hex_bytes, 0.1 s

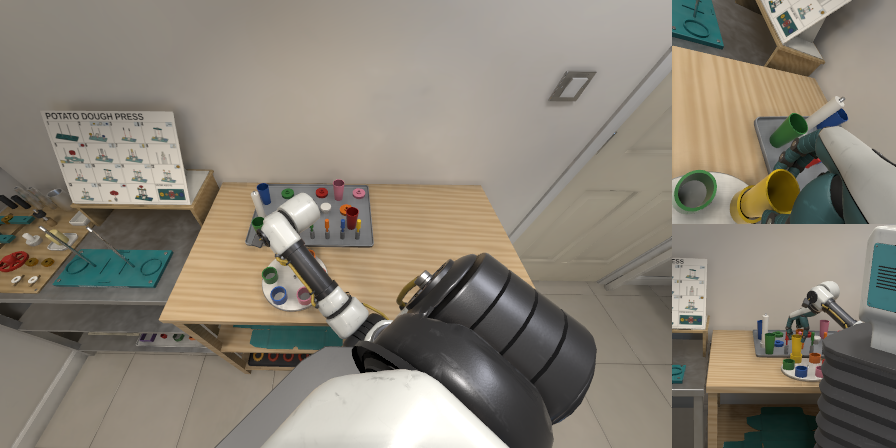R -164 601 439, 0 100 0, -70 0 72, 35, tips 16 21 124, 24 71 126, 6 71 125, -10 42 56, -22 42 51. Base. Head -44 50. Camera 710, 0 76 64, 100 0 0

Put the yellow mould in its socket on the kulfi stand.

7FC7FB84E800800800C9D800800800800800800800800800800800800800800800800800800800800
